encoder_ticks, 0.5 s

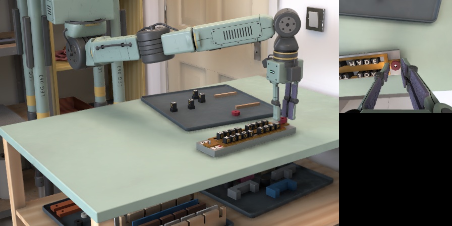R joints -12 101 -85 45 -85 101 -127, 780 390 54, 0 0 -100, -10 100 0, 28. Torso joints 529. Base. Camera 2009 -461 534, -88 37 -31, 39 92 -2
1910,3192,1075,2561,1076,3195,598,28,529,0,0,2048

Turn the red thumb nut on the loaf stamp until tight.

1913,3185,1075,2568,1072,3190,394,12,529,0,0,2048
